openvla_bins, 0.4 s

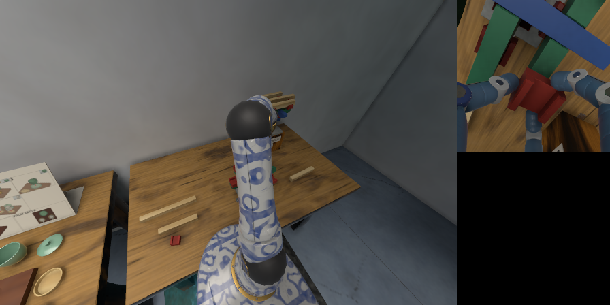R 160 35 787, 0 71 70, -41 -64 65, 37, tips 0 -25 146, 24 14 146, -24 14 146. Base. Head -24 45. Camera 802, 0 -71 -70

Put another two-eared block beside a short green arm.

127 134 133 131 127 127 40 128 128 128 128 128 128 128 128 128 128 128 128 128 128
